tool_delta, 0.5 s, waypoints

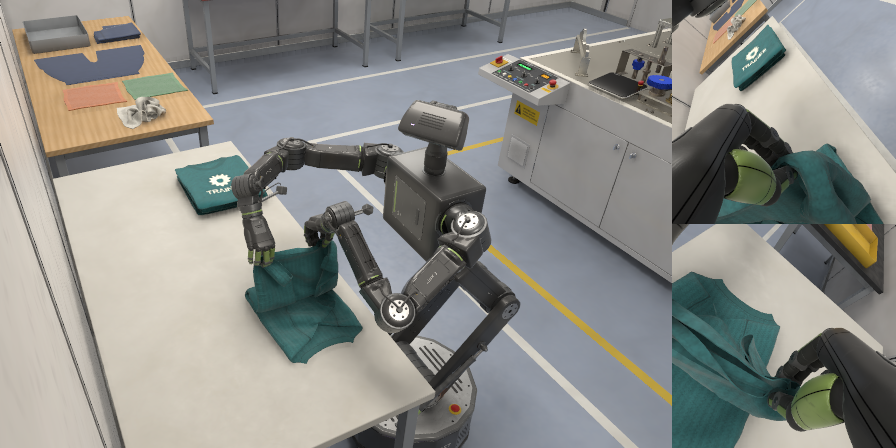R -184 1074 1317, -6 99 9, 45 10 -88, 0, tips 17 40 124, 21 57 126, 6 53 126, -13 47 121, -28 49 110. L -16 1073 1399, -5 100 9, 47 10 -88, 0, tips 16 -43 122, 21 -56 127, 3 -54 125, -13 -47 122, -28 -49 109. Base. Camera 1274, 1 58 81, 100 -2 0

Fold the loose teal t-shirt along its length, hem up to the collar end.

R500437474495501500499t504537478i499475487m499488493r500500500l500502500 L502437474494500500500t505466480i499526488m501512494r500500500l500499500 B500500500
